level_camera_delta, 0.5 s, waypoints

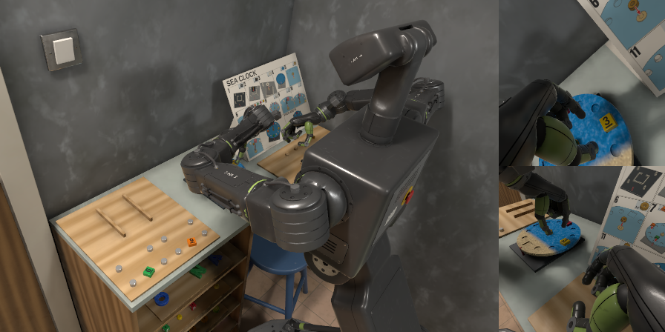R 226 769 1135, -23 76 -60, -96 -9 26, 13, tips 17 27 107, 17 67 108, 6 43 74, -10 40 66, -21 39 60. L 16 780 1058, -3 100 -5, 73 -1 -69, 21, tips 15 -22 124, 15 -73 126, 6 -44 74, -10 -40 66, -21 -39 59. Base. Camera 864, 6 61 79, 100 -9 0

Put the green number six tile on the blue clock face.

R499500499500500500501t500500500i501500500m499500500r500500500l500500500 L422497328503478498499t500500500i500502500m500500500r500500500l501501499 B500500500
